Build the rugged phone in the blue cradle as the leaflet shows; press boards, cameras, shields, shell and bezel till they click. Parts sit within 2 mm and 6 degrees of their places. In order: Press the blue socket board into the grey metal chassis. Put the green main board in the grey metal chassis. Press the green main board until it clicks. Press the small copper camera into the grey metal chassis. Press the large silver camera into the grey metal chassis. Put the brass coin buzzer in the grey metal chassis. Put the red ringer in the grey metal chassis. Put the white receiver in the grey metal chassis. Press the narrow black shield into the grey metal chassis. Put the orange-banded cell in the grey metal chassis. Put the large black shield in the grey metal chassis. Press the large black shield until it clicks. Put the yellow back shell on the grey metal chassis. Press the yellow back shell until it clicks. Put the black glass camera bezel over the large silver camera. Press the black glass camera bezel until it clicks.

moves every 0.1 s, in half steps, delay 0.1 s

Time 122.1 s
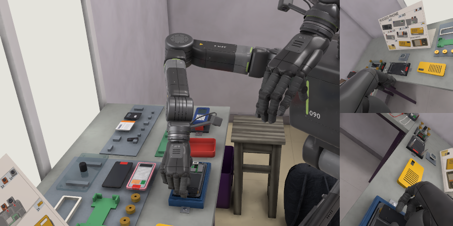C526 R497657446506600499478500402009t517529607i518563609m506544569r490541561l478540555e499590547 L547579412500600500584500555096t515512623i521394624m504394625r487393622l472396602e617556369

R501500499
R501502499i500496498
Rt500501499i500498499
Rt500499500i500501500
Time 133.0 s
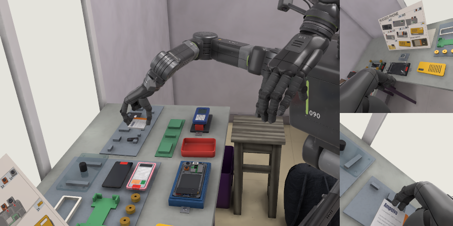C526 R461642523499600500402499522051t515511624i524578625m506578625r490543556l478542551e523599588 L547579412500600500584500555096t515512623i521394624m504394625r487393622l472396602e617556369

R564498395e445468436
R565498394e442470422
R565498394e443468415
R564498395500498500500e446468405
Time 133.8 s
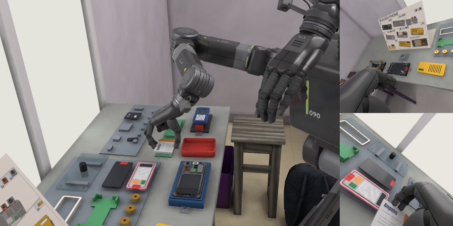C526 R485643484499600500402500521051t515511624i524578625m506578625r490543556l478542551e503587557 L547579412500600500584500555096t515512623i521394624m504394625r487393622l472396602e617556369

R564508398500498500500e478486374
R554524411
R545538427
R531546455
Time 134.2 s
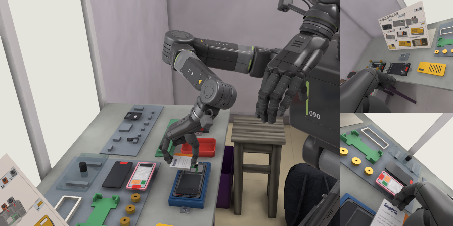C526 R496644465499600500402499520051t515511624i524578625m506578625r490543556l478542551e498584534 L547579412500600500584500555096t515512623i521394624m504394625r487393622l472396602e617556369

R515540478
R505524494
hold
R501500501
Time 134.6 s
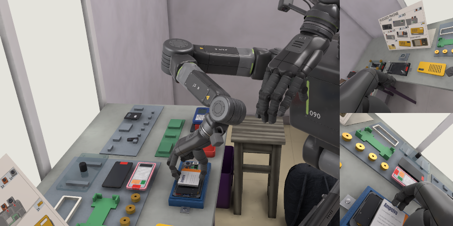C526 R500652458500600500402499520051t515511624i524578625m506578625r490543556l478542551e497588525 L547579412500600500584500555096t515512623i521394624m504394625r487393622l472396602e617556369

hold
hold
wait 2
R500498503
hold
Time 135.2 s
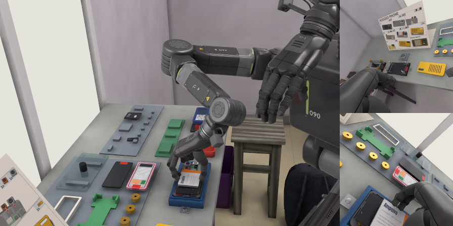C526 R500653458499600500402499520051t515511624i524578625m506578625r490543556l478542551e497588525 L547579412500600500584500555096t515512623i521394624m504394625r487393622l472396602e617556369

hold
hold
R501500501
R503502500501500499500
R504504501
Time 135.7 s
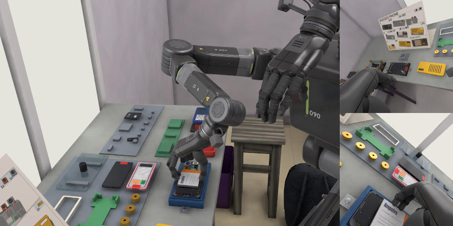C526 R500653459499600500402499520051t515511624i524578625m506578625r490543556l478542551e497589525 L547579412500600500584500555096t515512623i521394624m504394625r487393622l472396602e617556369

R503504500t501510500i499496500m500496500
R501502501t500503500i500499500m500499500
Rt500499500i500501500m500501500
Rt500499500i500501500
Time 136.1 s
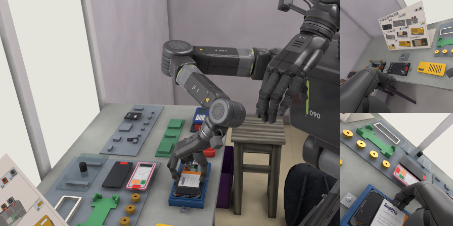C526 R500654459500600501402500520053t515511625i524578625m506578626r490543556l478542551e497589525 L547579412500600500584500555096t515512623i521394624m504394625r487393622l472396602e617556369

Rt500498500i500502500m500502500
Rt500497500i500503500m500503500
Rt500495500i500506500m500508500r500499501l500499501
Rt500498500m500509500r500499502
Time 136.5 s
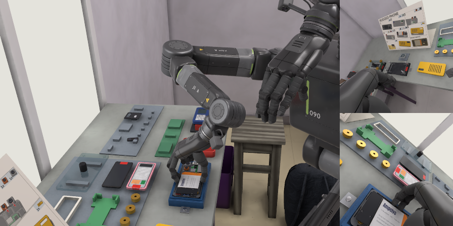C526 R500654459500600501402500520057t515508624i524581625m506579625r490543556l478542551e497589525 L547579412500600500584500555096t515512623i521394624m504394625r487393622l472396602e617556369

Ri500504500m500509500r500498506l500499504
Rt500501500m500502500r500499504l500499504
Rt500501500m500499500r500497504l501499506
R501490501r500498504
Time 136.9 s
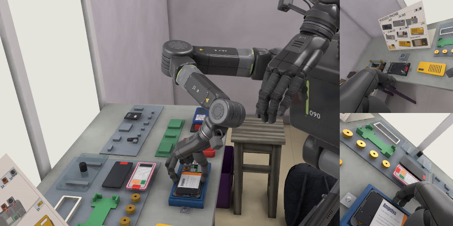C526 R500654459500600501402500520065t515507624i524586625m506588625r490541561l478540555e497589525 L547579412500600500584500555096t515512623i521394624m504394625r487393622l472396602e617556369

R501480501l501499504
R501460501l500500502e503474508
R503448500r500501502e507460504
R503456500e506466505
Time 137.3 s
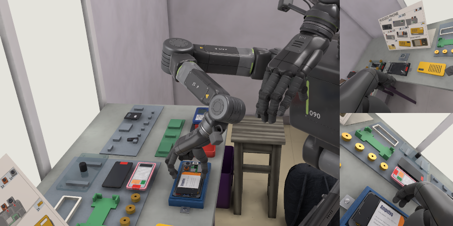C526 R500650459500600501402500520064t515507624i524586625m506586625r490539564l479539559e497587525 L547579412500600500584500555096t515512623i521394624m504394625r487393622l472396602e617556369

Re503482503
hold
hold
hold
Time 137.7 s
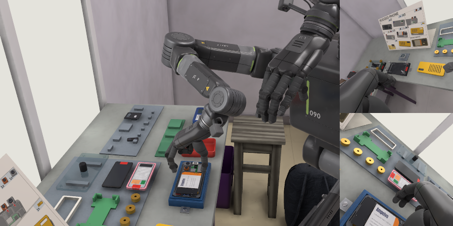C526 R500646459500600501402500520064t515507624i524586625m506586625r490540566l478539559e498583526 L547579412500600500584500555096t515512623i521394624m504394625r487393622l472396602e617556369

Ri500501500m500499500
Rt500496501i498506501m499489498
Rt500489500i495513500m499467480
Rt500483499i493517499m499460461
Rt500485498i493513498m500470457
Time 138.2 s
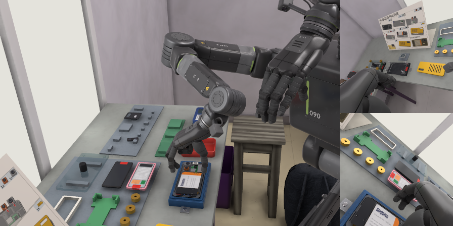C526 R500646459500600501402500520064t515503625i522592626m506573621r490540566l478539559e498583526 L547579412500600500584500555096t515512623i521394624m504394625r487393622l472396602e617556369

Ri498507498m500490471
Ri498502499m501497489
Rm501499494
Rm501499496
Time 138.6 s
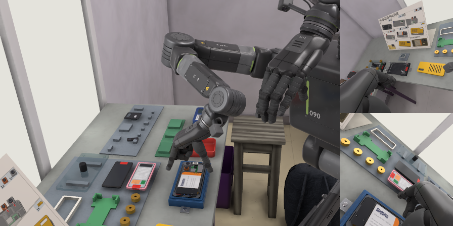C526 R500646459500600501402500520070t515488623i517603625m505544578r490540566l478539559e498583526 L547579412500600500584500555096t515512623i521394624m504394625r487393622l472396602e617556369

R498492509500494500500t500505501i499494500
R492480523500486500500t500510501i500489500
R481474548499476501500t500512501i500488500
R469478572499468501500t500511499i500488492
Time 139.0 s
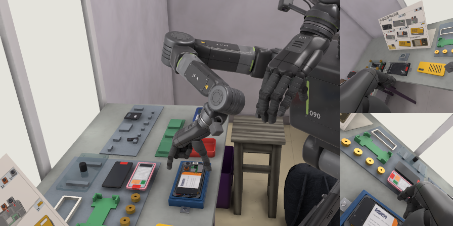C526 R499645460500600501401500516062t515493624i515596625m506543575r490540566l478539559e498583529 L547579412500600500584500555096t515512623i521394624m504394625r487393622l472396602e617556369

R459486595500464500500t500511493i500487484
R454492610500462500500t500512486i500493488e545524669
R451496615500462500500t500510485i500498492
R451498615500460500500t500505496i500499498
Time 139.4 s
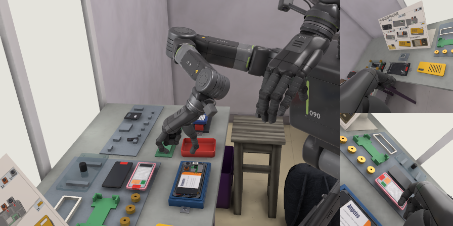C526 R492642476500600500400500494038t515509619i515580612m506543575r490540566l478539559e502585554 L547579412500600500584500555096t515512623i521394624m504394625r487393622l472396602e617556369

R451498615500460500500t500503502i501494497m500500498r500500498l501500499
R450498617500460500500t500500499i500499500m500501500r500500501l501500500
R450496617500462500500i500501499r500500501
R450498617501462501500m500500501l500500501
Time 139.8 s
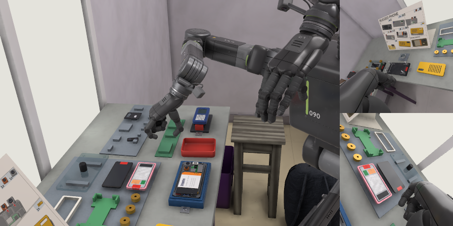C526 R482642497501600500405501469030t516515613i516577609m506543573r490540565l479539559e518595583 L547579412500600500584500555096t515512623i521394624m504394625r487393622l472396602e617556369

R451498615500460503500t500500498
R451498615500460503500
R450498614500460500500t500500499e562534533
R450498614501460501500e541526521
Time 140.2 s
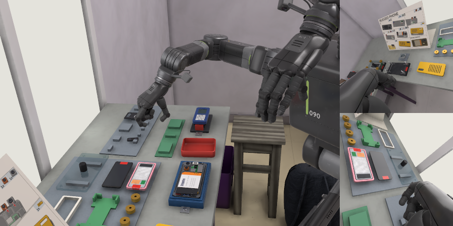C526 R473642519500600500416500446032t516514609i516579609m506543574r490540566l479539560e536604598 L547579412500600500584500555096t515512623i521394624m504394625r487393622l472396602e617556369

R450498614501460501500e526522510
R450498614501460501500
R450498614501460501500
R450500614501460501500
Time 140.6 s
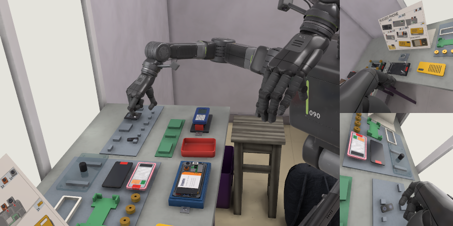C526 R463642541500600499431500427032t516514609i516580609m506543574r490540566l479539560e542609601 L547579412500600500584500555096t515512623i521394624m504394625r487393622l472396602e617556369

R451506612501460501500
R451516610501460501500
R459538595501460501500
R468558574501460501500
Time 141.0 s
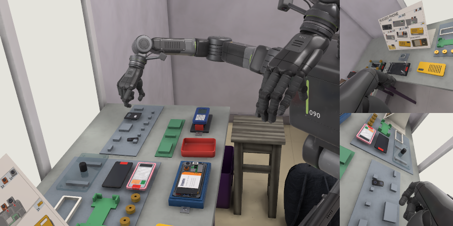C526 R454643562500600499452499412032t516514609i516580609m506543574r490540566l479539560e537606598 L547579412500600500584500555096t515512623i521394624m504394625r487393622l472396602e617556369

R479562546501464501500
R490554523501470501500
R497532506501480501500
R501514501501490501500
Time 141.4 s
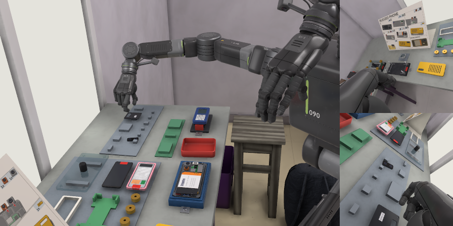C526 R449654572500600499474499403032t516514609i516580609m506543574r490540566l479539560e528601592 L547579412500600500584500555096t515512623i521394624m504394625r487393622l472396602e617556369

hold
R503498500
hold
R503500500
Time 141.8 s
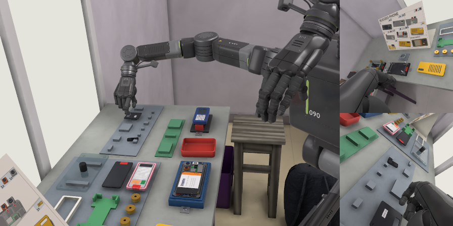C526 R448656573500600499478499402032t516514609i516580609m506543574r490540566l479539560e526601591 L547579412500600500584500555096t515512623i521394624m504394625r487393622l472396602e617556369

R506510500
R508520500501502499500
R507522498
R504518498
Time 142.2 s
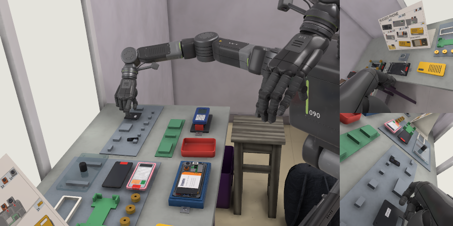C526 R449659573500600500478500403032t516514609i516580609m506543574r490540566l479539560e527601591 L547579412500600500584500555096t515512623i521394624m504394625r487393622l472396602e617556369

R501512499
R501506499
R501502499
hold
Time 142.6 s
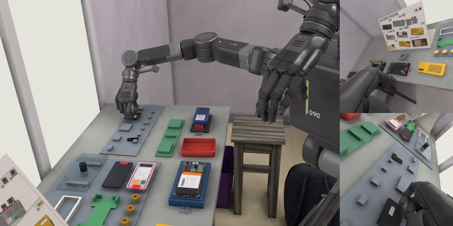C526 R449662573500600500477500403032t516514609i516580609m506543574r490540566l479539560e526602591 L547579412500600500584500555096t515512623i521394624m504394625r487393622l472396602e617556369

hold
Rt500503498i500497499
Rt501505498i501495499
hold
Rt500500501i500501500
Rt500502500i500498499m500500499r500500499l500500499
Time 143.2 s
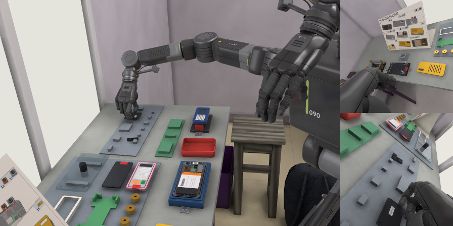C526 R449662573500600500477500403029t516516607i516577608m506543574r490540566l479539560e526602591 L547579412500600500584500555096t515512623i521394624m504394625r487393622l472396602e617556369

Rt500503500i500497499m500500497r500500497l500500497
R501496499
R501490499t500504499i501496499m500500497r500500497
R501480499t500505498i501495498m500500497r500500497l501501498
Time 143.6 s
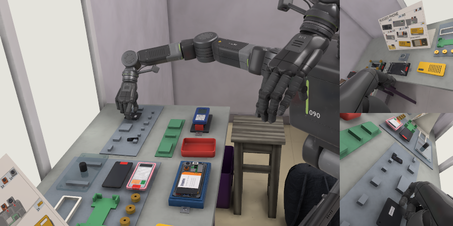C526 R449662573500600500477500403029t516517608i516577608m506543572r490540564l479539557e526602591 L547579412500600500584500555096t515512623i521394624m504394625r487393622l472396602e617556369

R504466498m500500497r500500497l501501498
R504458498t500508498i501492498m500500497r500500497l501501498
R503468497t500507498m500500497r500500497l500500498
R501484499m500500497l500500498
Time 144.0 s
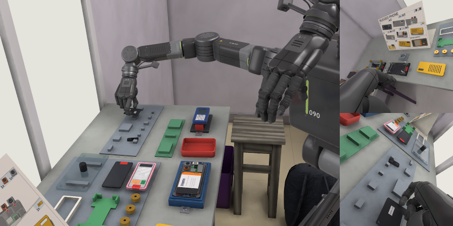C526 R449656573500600500477500403029t516517607i516578608m506544568r490540560l479540555e527601592 L547579412500600500584500555096t515512623i521394624m504394625r487393622l472396602e617556369

Rm500500497r500501497l500500498
hold
Rm500501498l500501498
hold
R503496497m500501498r499501499
R504496496
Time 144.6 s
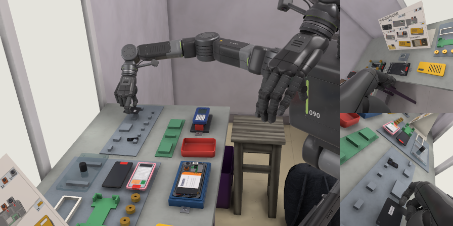C526 R449655573500600500477500403029t517517607i516578608m506544564r491541557l479541552e527601592 L547579412500600500584500555096t515512623i521394624m504394625r487393622l472396602e617556369

hold
R503496497r500502499
hold
hold
R505478491t499508498i501490497
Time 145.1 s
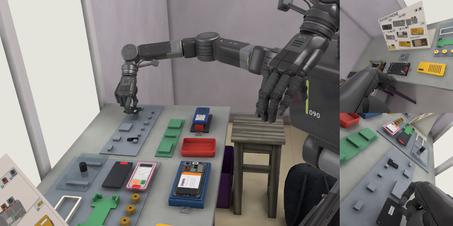C526 R450655572500600500477500403029t517517607i516578608m506545563r490543556l478541551e527601592 L547579412500600500584500555096t515512623i521394624m504394625r487393622l472396602e617556369

R511460483
R525450458
R540456433500498500500i502489497
R551470409e536520523
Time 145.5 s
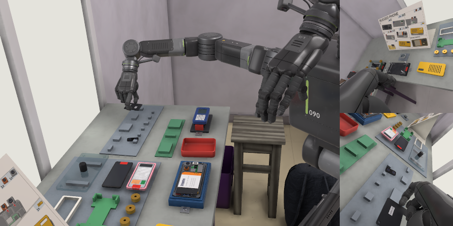C526 R452649568500600500477500403029t516517607i516578608m506545563r490543556l478541551e530602594 L547579412500600500584500555096t515512623i521394624m504394625r487393622l472396602e617556369

R557484397e535522518
R560494390e529520516
R560496390e520514510
R562498391500498500500e513508507
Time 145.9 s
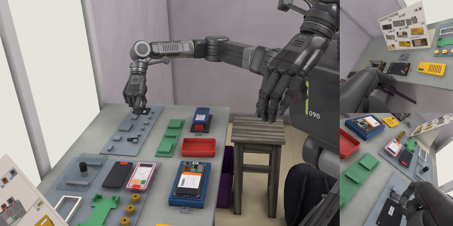C526 R462646549500600501478501402029t516517607i516578608m506545563r490543556l478541551e536605598 L547579412500600500584500555096t515512623i521394624m504394625r487393622l472396602e617556369

R563498390e504504501
R562498388
R560498390
R560500390
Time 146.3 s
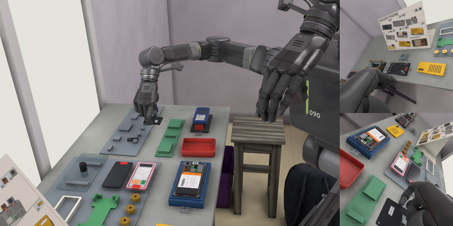C526 R474646528500600501479501402029t516517607i516578608m506545563r490543556l478541551e537606598 L547579412500600500584500555096t515512623i521394624m504394625r487393622l472396602e617556369

R560500390
R560498390
R560498390499498499500
R562496388
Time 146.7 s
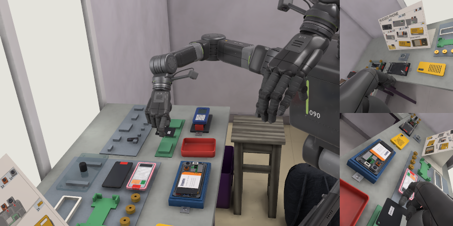C526 R485647508500600501479501402029t516517607i516578608m506545563r490543556l478541551e532603595 L547579412500600500584500555096t515512623i521394624m504394625r487393622l472396602e617556369

R560498390498498496500
R560502390497498494500
R556510394e438464438 Le499500501
R551524406497500494500e444468437
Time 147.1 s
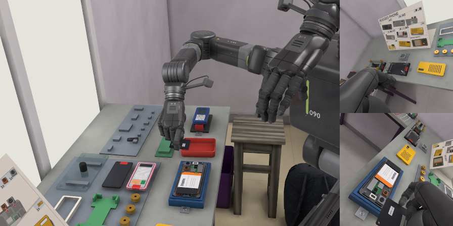C526 R496647488503600500481501402029t516517607i517578608m506545563r490543556l478541551e522598587 L547579412500600500584500555096t515512623i521394624m504394625r487393622l472396602e617556369

R541536426498500496500e452474443
R528542455498500493500
R515536478
R505522494498500496500
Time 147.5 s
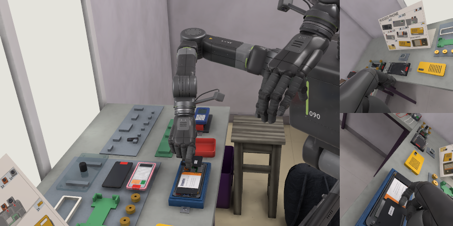C526 R503654475506600500481501402029t516517607i517578608m506545563r490543556l478541551e512593576 L547579412500600500584500555096t515512623i521394624m504394625r487393622l472396602e617556369

hold
hold
hold
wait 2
R503498500499504501500
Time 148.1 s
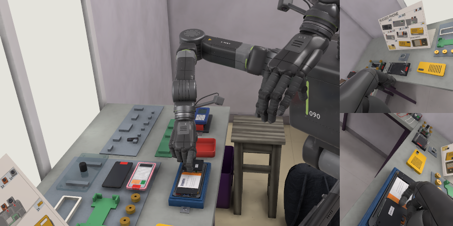C526 R503656475508600499481500402029t516517607i517578608m506545563r490543556l478541551e512594575 L547579412500600500584500555096t515512623i521394624m504394625r487393622l472396602e617556369

R504498501499506501500
R504500501499506501500
R503502500
R503504500
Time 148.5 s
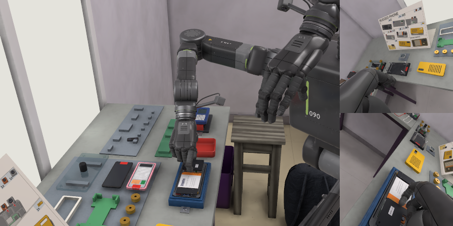C526 R503656475507600498478500402029t516517607i517578608m506545563r490543556l478541551e512594576 L547579412500600500584500555096t515512623i521394624m504394625r487393622l472396602e617556369

R501504499t501507498i501492498
Rt500502499i500497499
Rt500499500i500500501
Rt499498500i499501502
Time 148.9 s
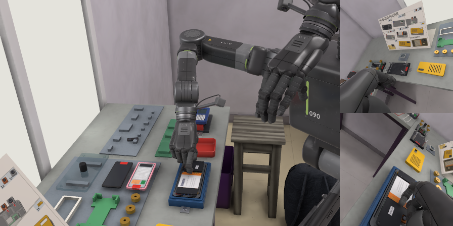C526 R503657475507600498478500403029t516517607i517578608m506545563r490543556l478541551e512594576 L547579412500600500584500555096t515512623i521394624m504394625r487393622l472396602e617556369

Rt499498501i499503504
hold
R503498500t500499501i500502503
R501494499i500503502
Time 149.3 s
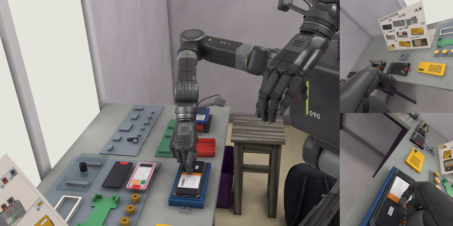C526 R503657475507600498478499403031t516515608i516579610m506545563r490543556l478541551e512594576 L547579412500600500584500555096t515512623i521394624m504394625r487393622l472396602e617556369

R503490497t501502499i500500497m500499512r500497510l501498509
Rt501504498i501494496
Ri501490496l500498507
Rt500504499i500497498
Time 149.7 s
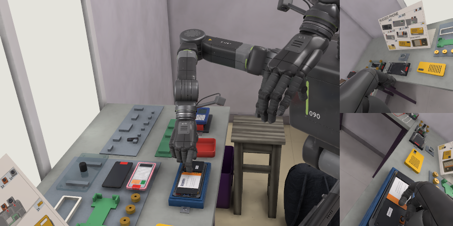C526 R503656474507600498478499403029t516517607i516578609m507543571r490540563l479539558e512594576 L547579412500600500584500555096t515512623i521394624m504394625r487393622l472396602e617556369

Rt500505500i500496500r500500501
Ri500498500
hold
hold
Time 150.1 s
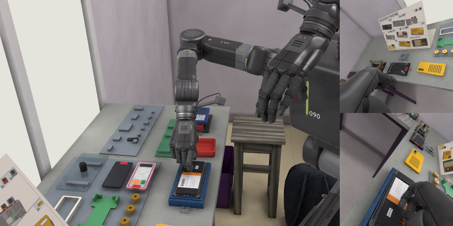C526 R503656474507600498478499403021t516522607i517571608m506544575r490540566l478539560e512594576 L547579412500600500584500555096t515512623i521394624m504394625r487393622l472396602e617556369

Rt500498499i500498499
Rt500501499i500496499m500500498r500500499l501500499
Rt500499500i500499500m500500499r499500500l501500500
Rt500503499i500498499m500500499r500500499l500500499
Rt501501500i500502500m500500501r500500501l500500501
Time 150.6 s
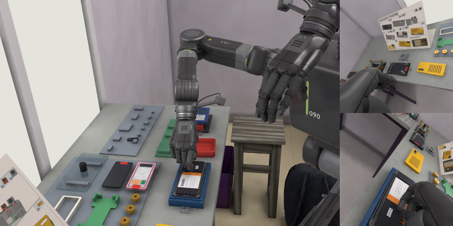C526 R503656474507600498478500403017t516524606i517568607m506544573r490540565l479539559e512594576 L547579412500600500584500555096t515512623i521394624m504394625r487393622l472396602e617556369

hold
Rt500500501
Ri500501501
R501502499
R501508499501500499500
R501516499
R503520500
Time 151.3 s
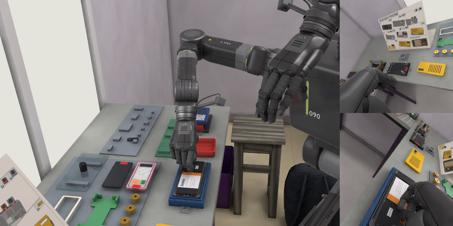C526 R503656474507600498478500403018t517524607i517570608m506544574r490540566l479539560e512594575 L547579412500600500584500555096t515512623i521394624m504394625r487393622l472396602e617556369

R501524501
R501534501
R501536501
R501536501i499500502
